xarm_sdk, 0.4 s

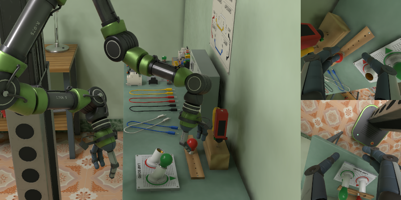R 161 -251 113, 0 1 -100, -57 82 1, 56, tips 0 -37 145, 12 36 146, -12 36 147. L 482 -105 121, 23 22 -95, -71 -63 -32, 54, tips 0 36 145, 12 -35 147, -12 -35 146. Base. Camera 229 -1420 906, 6 91 -42, 100 -6 1
right.set_servo_cartesian([160.8, -250.9, 113.0, 179.6, 0.2, -145.3])
right.set_gripper_position(376)
right.move_thumb(0.0, -37.0, 145.5)
right.move_index(11.5, 35.5, 146.4)
right.move_middle(-11.5, 36.1, 146.5)
left.set_servo_cartesian([481.7, -104.5, 120.6, -161.6, 0.6, -48.1])
left.set_gripper_position(361)
left.move_thumb(0.0, 35.8, 145.4)
left.move_index(11.5, -35.1, 146.7)
left.move_middle(-11.5, -34.7, 146.4)
base.move(0.0, 0.0, 0.0)

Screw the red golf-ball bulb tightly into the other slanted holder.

right.set_servo_cartesian([161.0, -239.7, 115.8, 180.1, -0.2, -145.3])
right.set_gripper_position(380)
right.move_thumb(0.0, -37.4, 145.4)
right.move_index(11.5, 35.5, 146.1)
right.move_middle(-11.5, 36.4, 146.7)
left.set_servo_cartesian([481.9, -93.9, 121.2, -162.2, -0.1, -48.0])
left.set_gripper_position(363)
left.move_thumb(0.0, 36.0, 145.4)
left.move_index(11.5, -35.2, 146.7)
left.move_middle(-11.5, -34.3, 146.4)
base.move(2.5, 84.8, -0.4)
